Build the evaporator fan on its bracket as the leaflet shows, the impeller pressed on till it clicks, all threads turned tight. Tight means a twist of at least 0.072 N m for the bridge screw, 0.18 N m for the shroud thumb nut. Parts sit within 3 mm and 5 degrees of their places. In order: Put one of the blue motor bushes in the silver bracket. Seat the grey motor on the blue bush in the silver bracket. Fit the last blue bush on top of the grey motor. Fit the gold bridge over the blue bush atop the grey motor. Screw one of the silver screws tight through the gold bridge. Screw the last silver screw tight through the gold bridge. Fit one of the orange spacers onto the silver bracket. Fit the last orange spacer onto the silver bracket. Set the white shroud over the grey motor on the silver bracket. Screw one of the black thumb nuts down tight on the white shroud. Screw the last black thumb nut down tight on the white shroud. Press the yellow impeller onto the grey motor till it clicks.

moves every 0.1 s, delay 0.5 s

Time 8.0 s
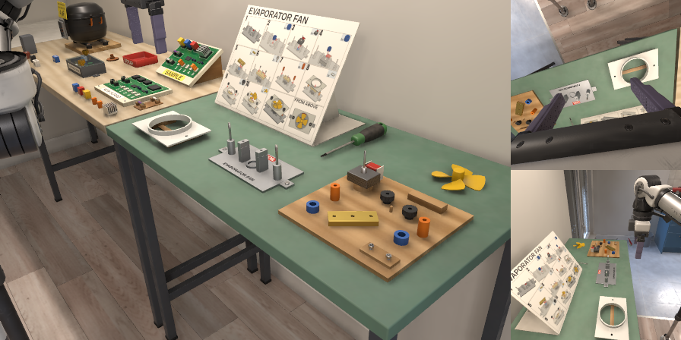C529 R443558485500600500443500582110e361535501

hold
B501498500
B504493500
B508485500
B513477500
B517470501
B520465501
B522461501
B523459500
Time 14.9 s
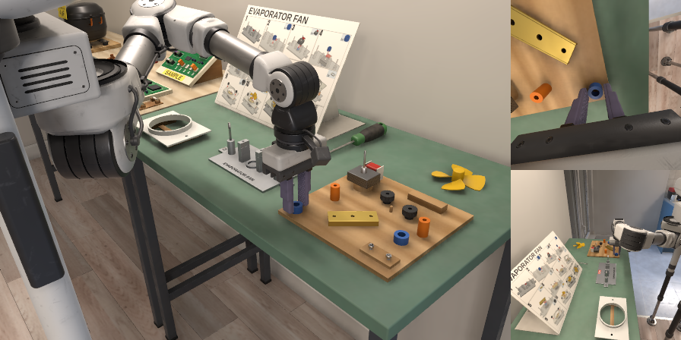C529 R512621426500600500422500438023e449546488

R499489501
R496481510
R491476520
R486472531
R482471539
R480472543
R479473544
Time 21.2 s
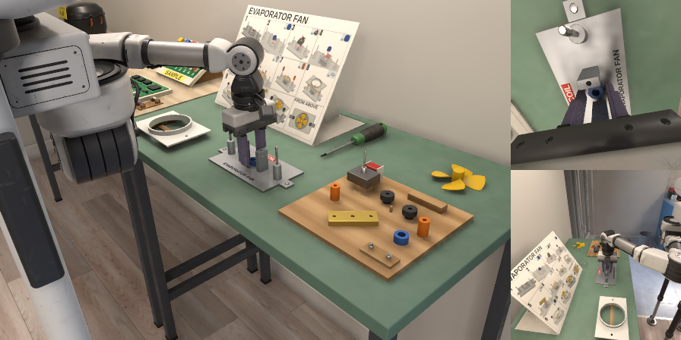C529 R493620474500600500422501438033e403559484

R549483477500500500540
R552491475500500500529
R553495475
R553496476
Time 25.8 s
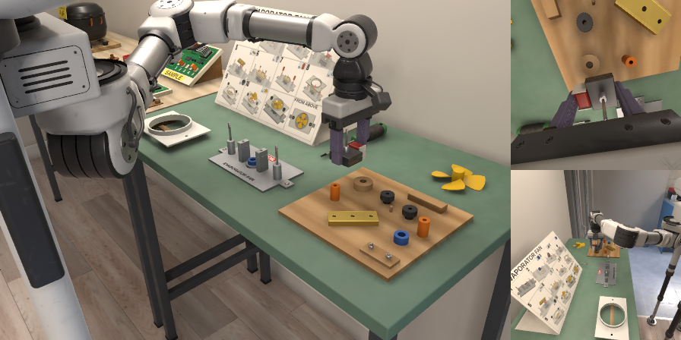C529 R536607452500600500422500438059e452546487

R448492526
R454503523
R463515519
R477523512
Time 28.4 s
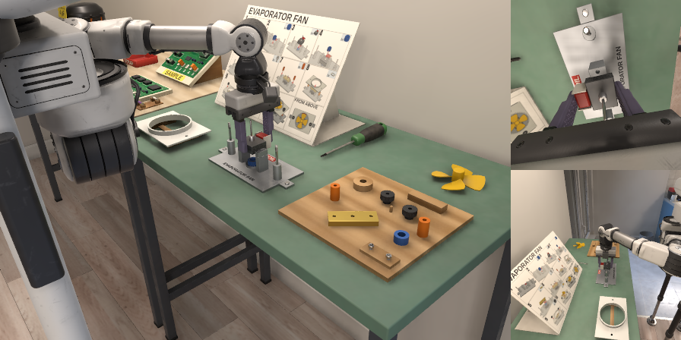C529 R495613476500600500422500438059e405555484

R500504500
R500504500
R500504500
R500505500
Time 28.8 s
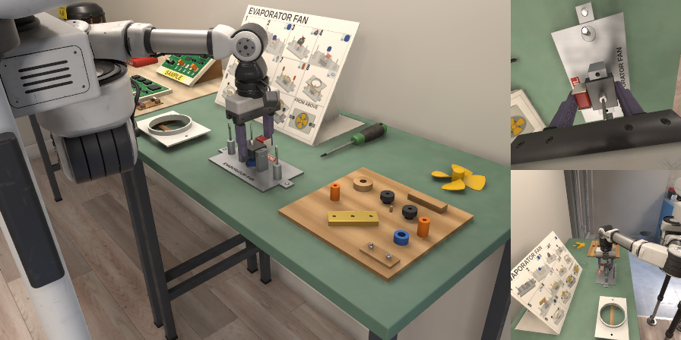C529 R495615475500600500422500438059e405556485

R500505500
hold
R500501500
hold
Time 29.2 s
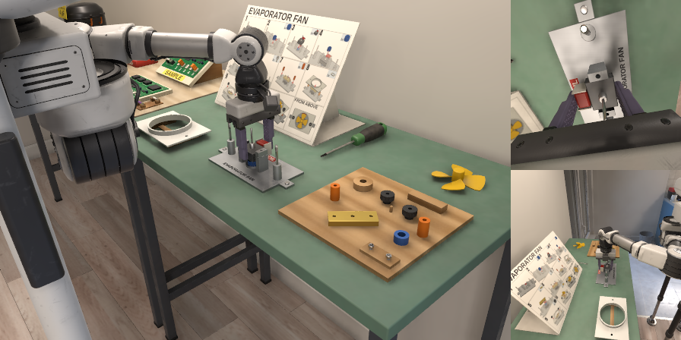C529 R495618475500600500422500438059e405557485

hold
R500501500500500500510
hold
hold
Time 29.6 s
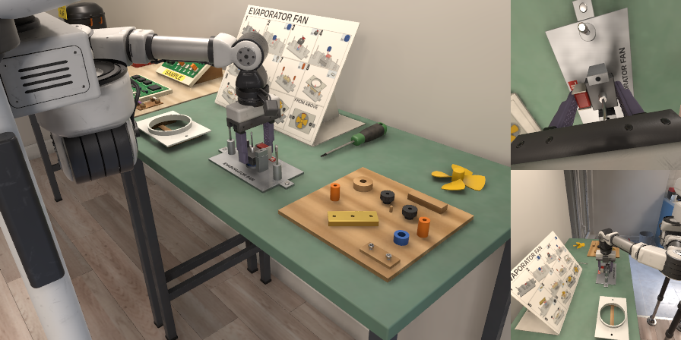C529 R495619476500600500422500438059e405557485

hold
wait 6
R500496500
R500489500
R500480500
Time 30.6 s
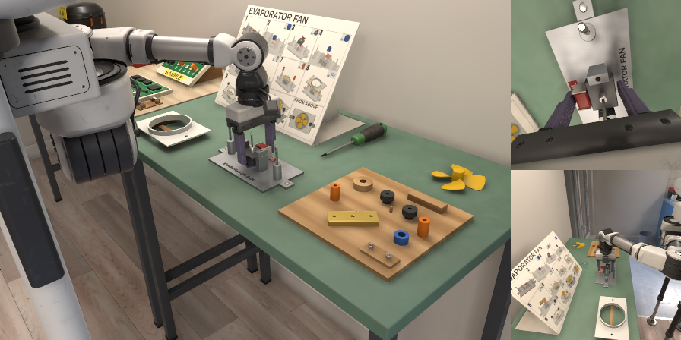C529 R495620476500600500422500438069e405557485

R500471500
R500467500
R500466500
R503471497500499500468
R509478490500498500500
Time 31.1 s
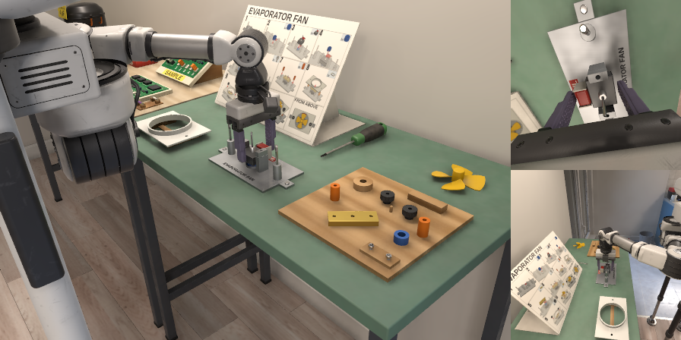C529 R495615475500600500422500438069e405555485

R518486479500497500500
R527494468500495500500
R533501462500494500500
R535505459499494500500
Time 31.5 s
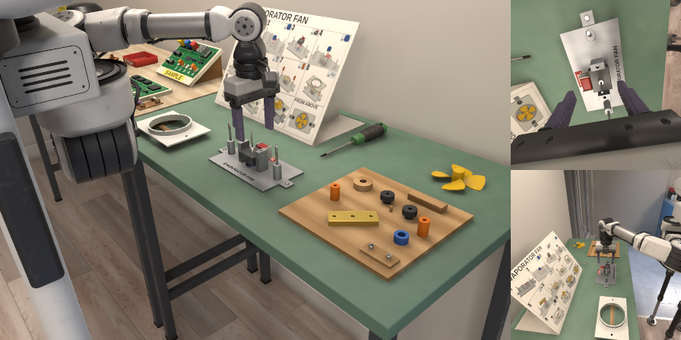C529 R495602475500600500422500437069e405549483

R536507458499494500500
R536508458500494500500
R536508459500494500500e554502506
R536508459500494499500e556513506
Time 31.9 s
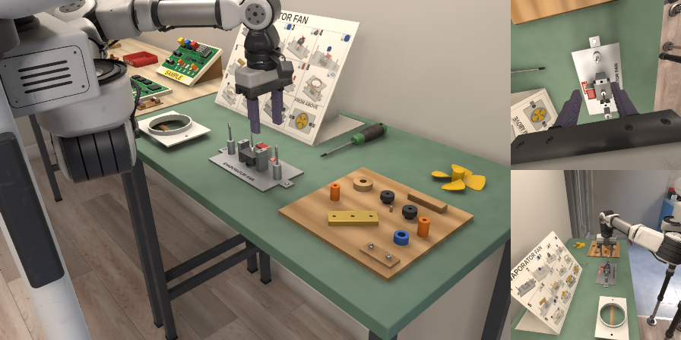C529 R504599463500600501426500433037e417544485

R536508459499494499500e556510501
R535508459500493499500e555500494
R535508459500493500500e555495488
R535508458500494500500
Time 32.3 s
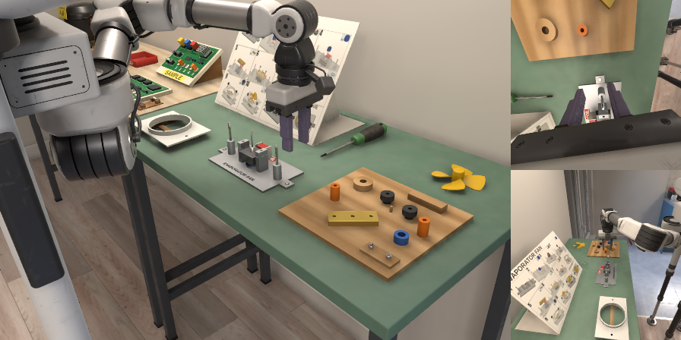C529 R518602446499600500432500427037e438541487

R536508459500494500500
R536508459500494499500
R534509460500494499500
R533511461499494499500
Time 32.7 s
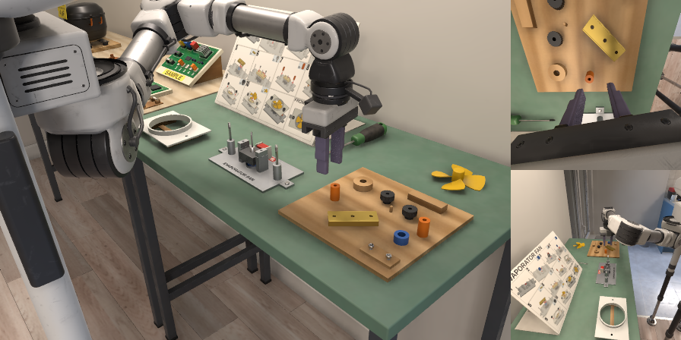C529 R532605428500600500439500420037e461542484

R528513467499495500500
R521514476500496500500
R512511486
R505505494
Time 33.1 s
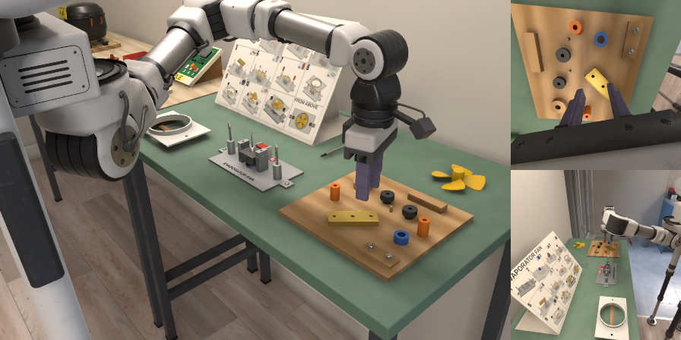C529 R545609411499600500447500415037e482541475

hold
R500500500
hold
R499504500
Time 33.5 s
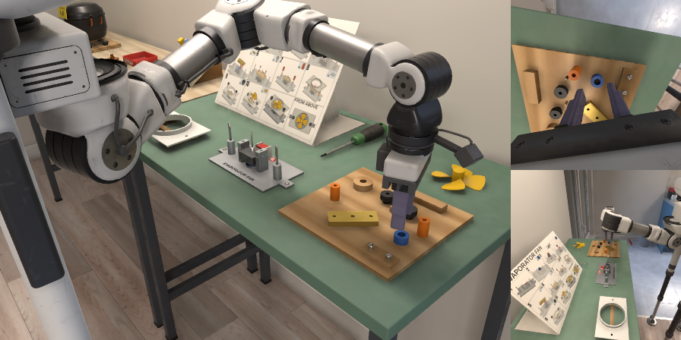C529 R554614400499600500452500413037e494544466

R497510501
R497515502
R498516501
R499512500
hold
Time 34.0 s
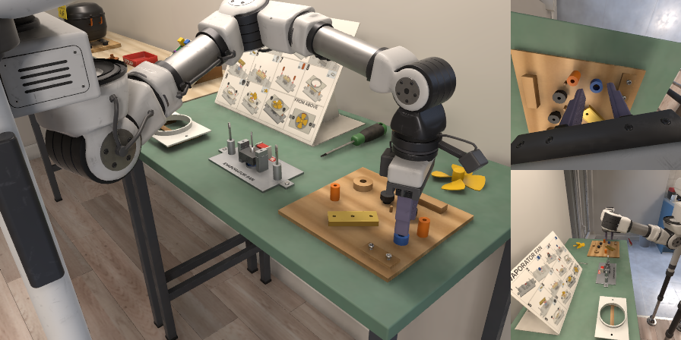C529 R554614399500600500451500413037e495544466

R500501500
hold
R500500500500500500477
R500500500
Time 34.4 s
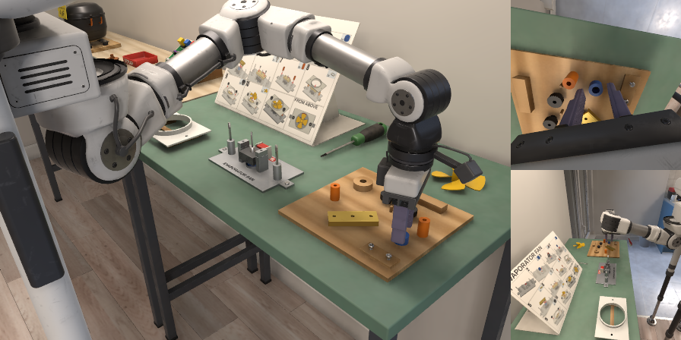C529 R553620400500600500451500413037e495547467

hold
hold
hold
hold
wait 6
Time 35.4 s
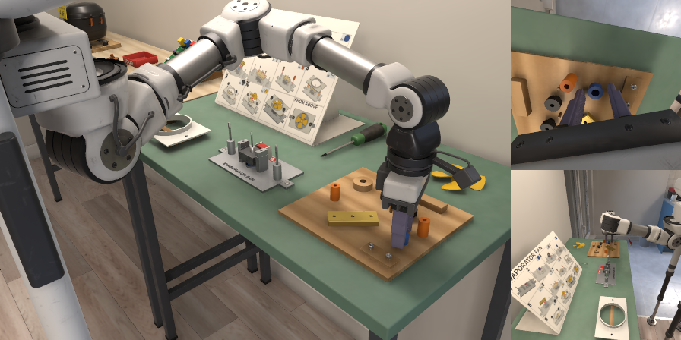C529 R553621400500600500451500413032e495547467

R500495500
R499489501
R495480507500501500500
R488474514500502500500
R478474525500504500500
R470479533500505500500
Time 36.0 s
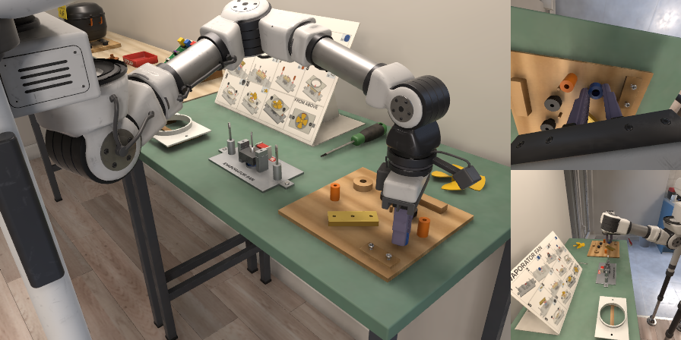C529 R553620400500600500451500413023e495547467

R466484538500506500500
R465487539500506500500
R464489540500506501500
R464489540500506501500
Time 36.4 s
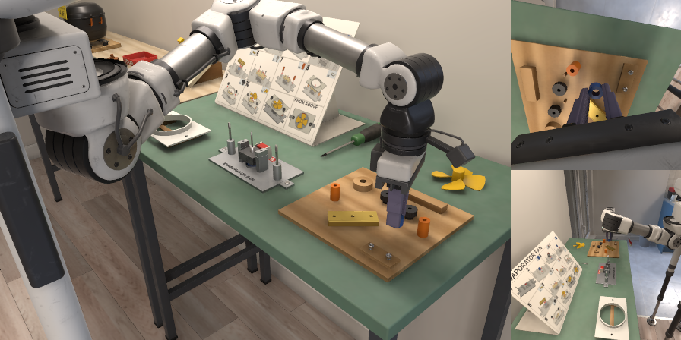C529 R549611405500600500449500414023e488542471

R464490540500506501500
R464490540500506500500e446507511
R465490540500506500500e446511509
R465490540500507501500e447509505
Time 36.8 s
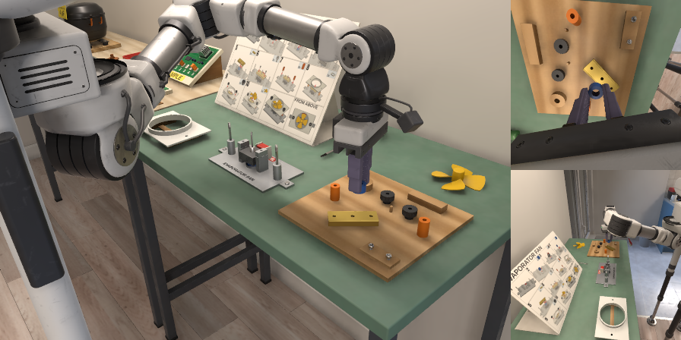C529 R535605422500600500442500419023e467540481

R464490540500507501500e447509501
R464490540501506501500
R464490540501506500500
R464491540500506500500
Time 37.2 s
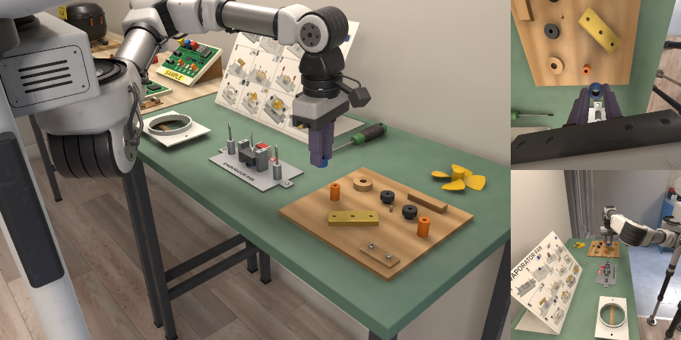C529 R522601439501600500435500424023e445543487

R465493539500506501500
R467496537500506501500
R473503530
R480511521500503500500
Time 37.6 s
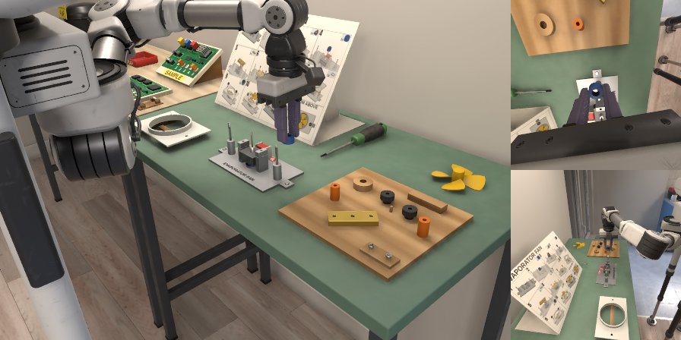C529 R508597456500600500428500431023e423547488

R490522511
R497530504
R500530500
R500524500501500500500
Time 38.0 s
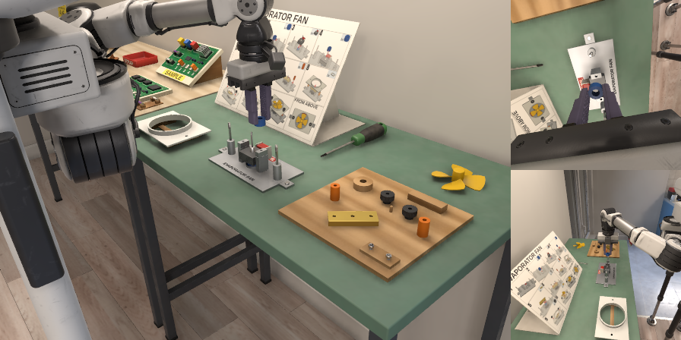C529 R495595471500600499423500436023e407552485

R501514499
hold
hold
hold
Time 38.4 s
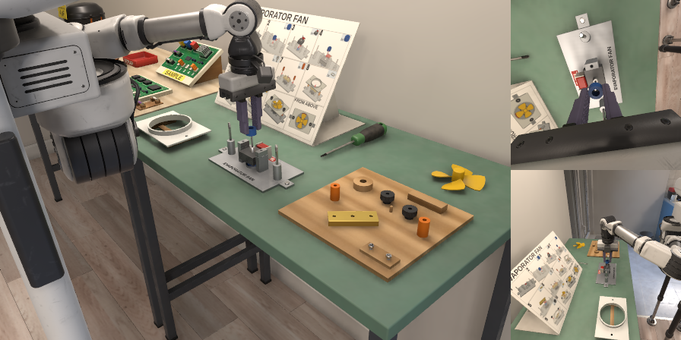C529 R493606474500600499422499438023e403558485

hold
R500501501
R500502501
R500504501
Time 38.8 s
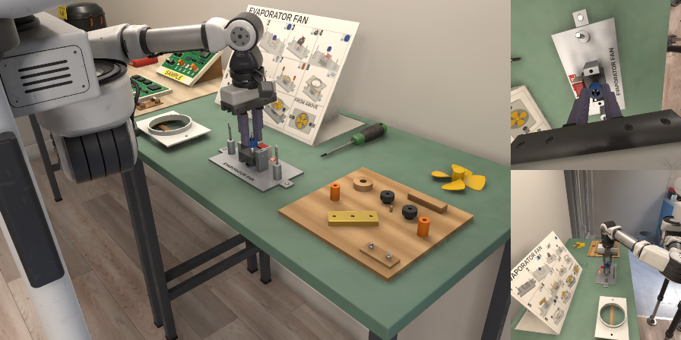C529 R493609474500600500422500438023e403560485

R500505500
R500505500
R500505500
R500506500
R500506500
hold
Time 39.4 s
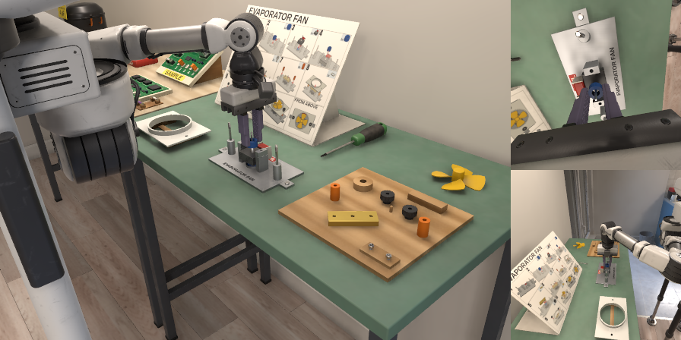C529 R493610474500600500422500438023e403560485

hold
hold
R500500499500500500510
hold
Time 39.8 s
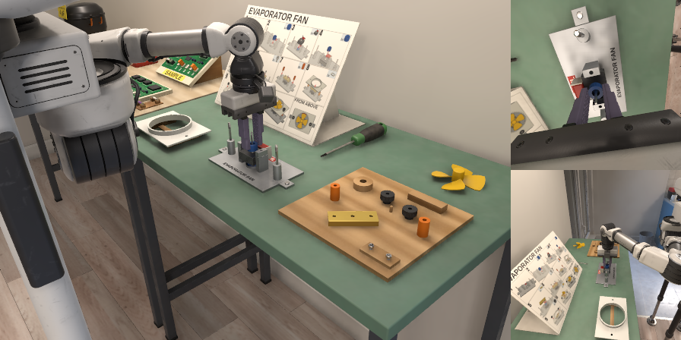C529 R493613474500600500422500438023e403561485

hold
hold
R500497500
R500491501
R503486497500499500514
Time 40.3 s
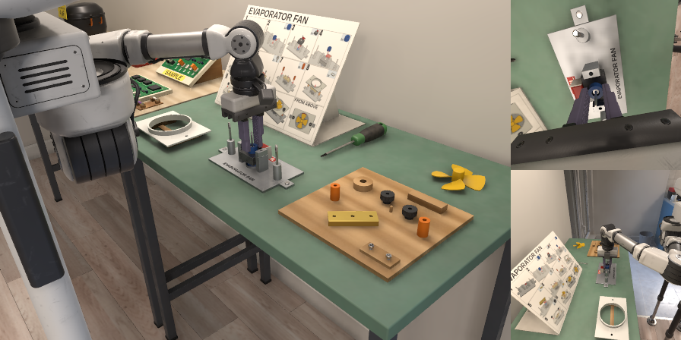C529 R493613474500600500422500438030e403562485

R509484490500496500500
R517486479500491500500
R525491469500487500500
R531497462500484500500
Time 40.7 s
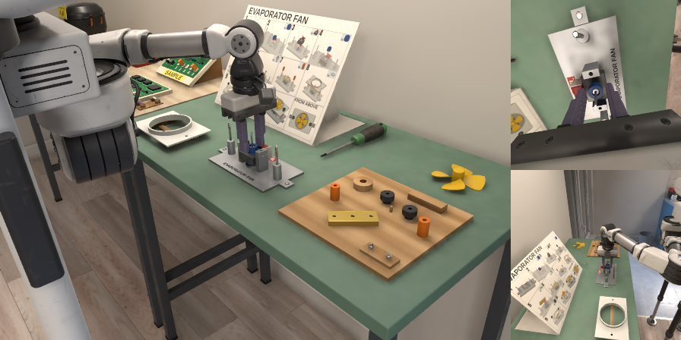C529 R493611474500600500422500438033e403561485

R534501459500483500500
R535504458499483500500
R534505458499483500500
R534504459500483499500
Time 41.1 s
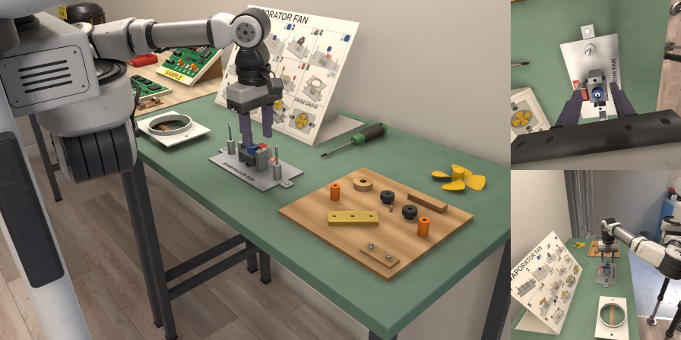C529 R499606466500600500429500429047e411555487

R534504459500482499500
R534504459500482499500
R534505458499483500500
R533506459499483500500
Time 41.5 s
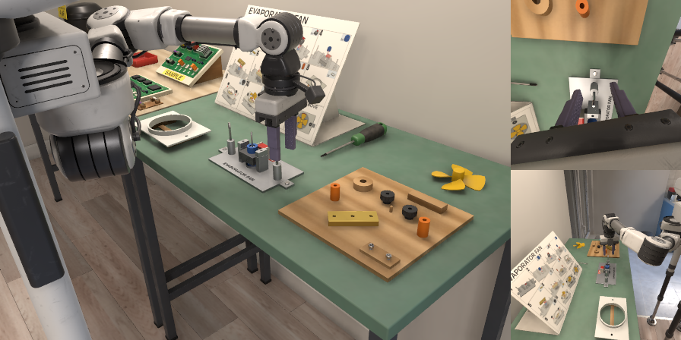C529 R512607449499600500448500415047e431549489

R532508461500484500500
R527510467500486499500
R520511475500490499500
R511510486500494499500
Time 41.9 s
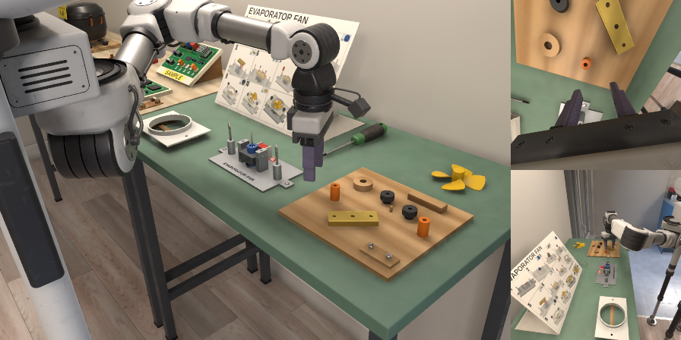C529 R525609431500600500471500404047e454544487

R505505495
hold
hold
hold
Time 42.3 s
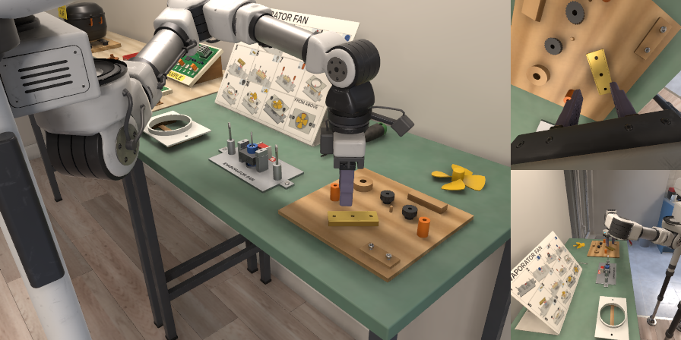C529 R535613417500600500490500401047e472542480

R500504499
R500509499
R500514500
R500515500500499500500
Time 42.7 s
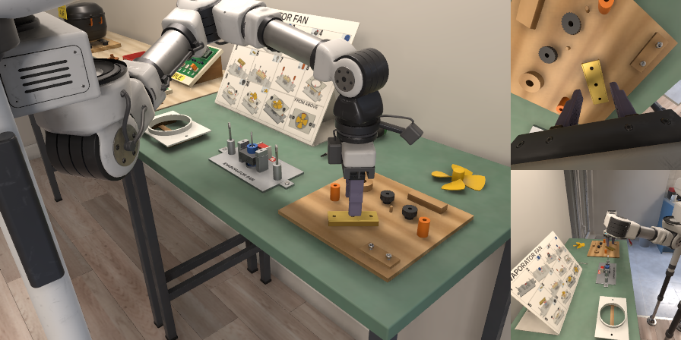C529 R536614416500600500492500400047e474543480

R500514500
R500510500
R500505500
hold
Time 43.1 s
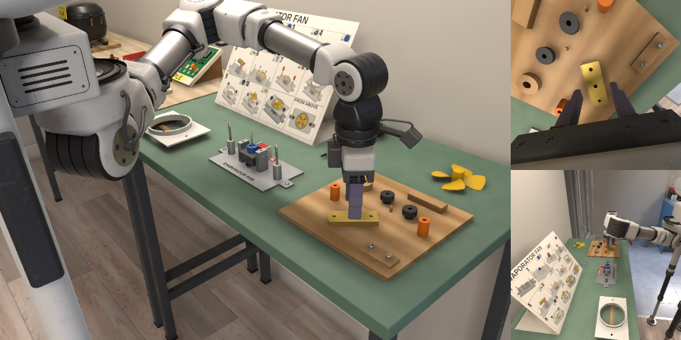C529 R536617415500600500492500400047e474544480

R500500500
R500500500500500500479
hold
hold
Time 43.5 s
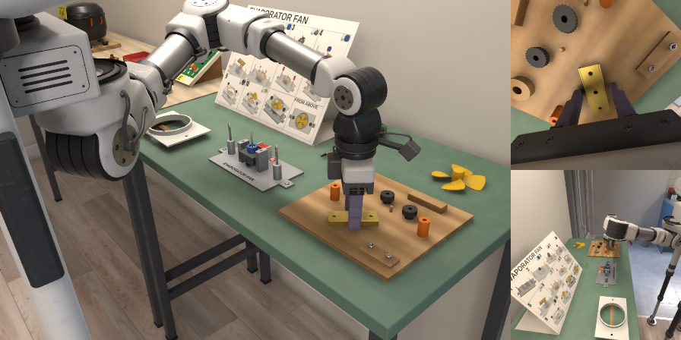C529 R536622415500600500493500400047e475546480

hold
hold
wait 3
R500500500500500500494
hold
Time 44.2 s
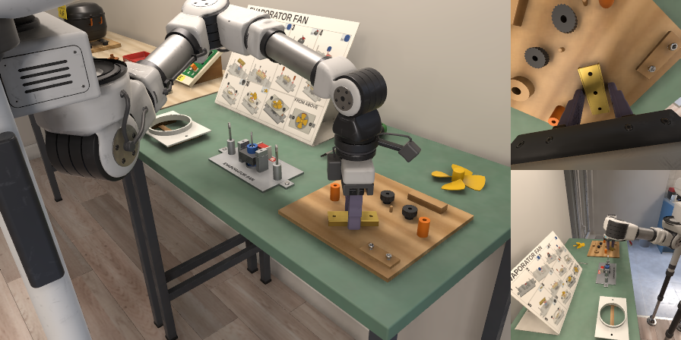C529 R536622415500600500493500400031e475546480

hold
R500495500
R500488501
R497475504500502500500
R493464510500504500500
R484461521500508500500e468491508
R475465531500513501500
R467475539500516501500
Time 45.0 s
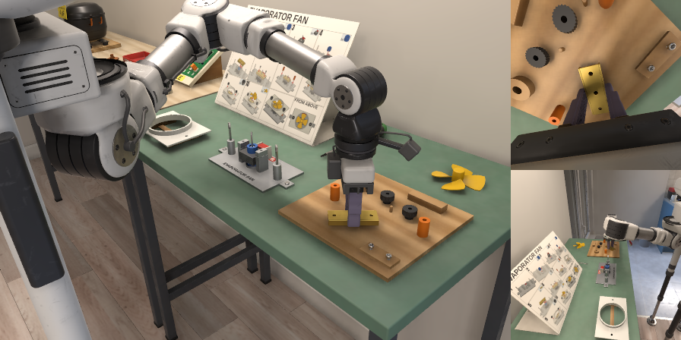C529 R536619415500600500493500400030e475545480

R464483543500518501500
R463490545500518500500
R463493545500519501500
R463494545500519501500
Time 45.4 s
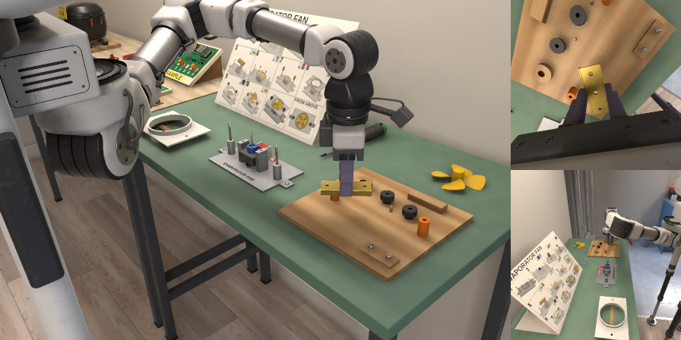C529 R531605423500600500482500402030e463541483

R463493545500519501500
R463494545500519500500
R463495545501519500500
R464498544501518501500e452506488
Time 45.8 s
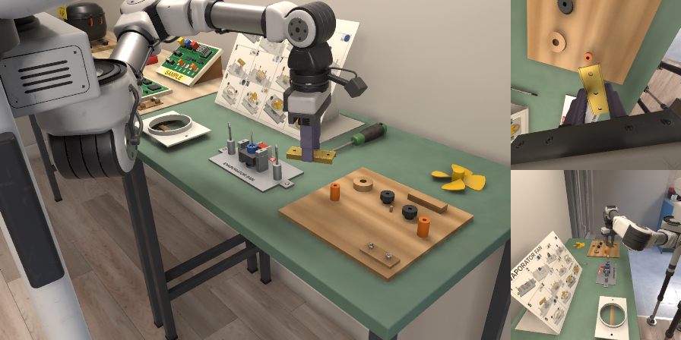C529 R517600442500600500457500410030e439545488

R467503540501516501500e459501486
R476510528500512501500
R486515516500508500500
R495511507
